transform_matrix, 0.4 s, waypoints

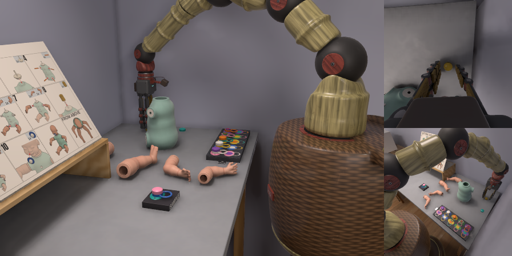R 593 -484 36, 0 1 -100, -31 -95 -1, 42. Base. Camera 460 936 437, -3 -96 -29, -100 4 -1
matrix: 0.951 -0.309 -0.004 0.593 -0.309 -0.951 0.008 -0.484 -0.006 -0.006 -1.000 0.036; gripper: 0.042
base: 0.000 0.000 0.000

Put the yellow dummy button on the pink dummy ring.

matrix: 0.951 -0.309 -0.005 0.592 -0.309 -0.951 0.008 -0.485 -0.007 -0.006 -1.000 0.022; gripper: 0.015
